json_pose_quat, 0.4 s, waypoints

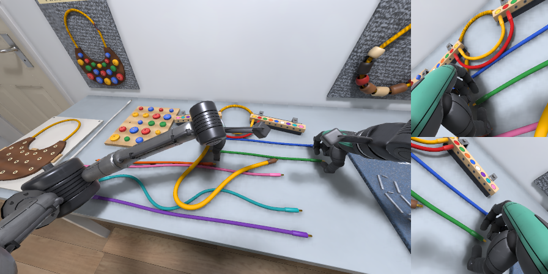R 524 -244 21, 0 0 -100, 100 3 0, 16, tips 17 25 106, 17 68 108, 7 43 74, -10 40 66, -21 39 60. L 526 47 20, 1 0 -100, -100 -5 -1, 15, tips 17 -26 106, 17 -68 108, 6 -44 74, -10 -40 66, -21 -39 59. Base. Head 10 27. Camera 217 16 380, 71 16 -69, 17 -98 -5
{"right": {"position": [0.524, -0.244, 0.021], "rotation": [0.002, 0.695, 0.719, 0.000], "gripper": 0.016, "thumb": [0.017, 0.025, 0.106], "index": [0.017, 0.068, 0.108], "middle": [0.007, 0.043, 0.074], "ring": [-0.010, 0.040, 0.066], "little": [-0.021, 0.039, 0.060]}, "left": {"position": [0.526, 0.047, 0.020], "rotation": [0.004, -0.726, 0.688, -0.001], "gripper": 0.015, "thumb": [0.017, -0.026, 0.106], "index": [0.017, -0.068, 0.108], "middle": [0.006, -0.044, 0.074], "ring": [-0.010, -0.040, 0.066], "little": [-0.021, -0.039, 0.059]}, "base": [0.000, 0.000, 0.000], "head": [0.178, 0.474]}

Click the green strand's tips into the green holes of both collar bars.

{"right": {"position": [0.535, -0.242, 0.011], "rotation": [0.002, 0.700, 0.714, 0.000], "gripper": 0.012, "thumb": [0.017, 0.028, 0.106], "index": [0.017, 0.065, 0.107], "middle": [0.006, 0.043, 0.074], "little": [-0.021, 0.039, 0.059]}, "left": {"position": [0.535, 0.047, 0.010], "rotation": [0.003, -0.723, 0.691, 0.000], "gripper": 0.011, "thumb": [0.018, -0.029, 0.106], "index": [0.018, -0.065, 0.107], "ring": [-0.011, -0.040, 0.066], "little": [-0.021, -0.039, 0.060]}, "head": [0.179, 0.475]}
